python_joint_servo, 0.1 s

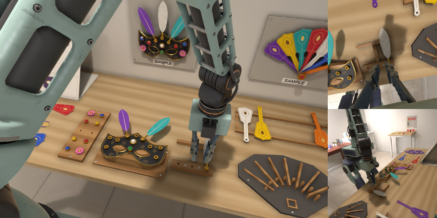R joints 38 39 2 112 -2 30 -36, 396 -265 66, -1 1 -100, 3 -100 -1, 21. Torso joints 362. Camera -31 -232 615, 73 14 -67, 21 -98 3
arm.servo_j([0.655, 0.682, 0.032, 1.946, -0.037, 0.524, -0.625])
arm.gripper.move(0.021)
torso.move(0.362)

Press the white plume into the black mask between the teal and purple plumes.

arm.servo_j([0.684, 0.727, 0.020, 1.902, -0.031, 0.524, -0.630])
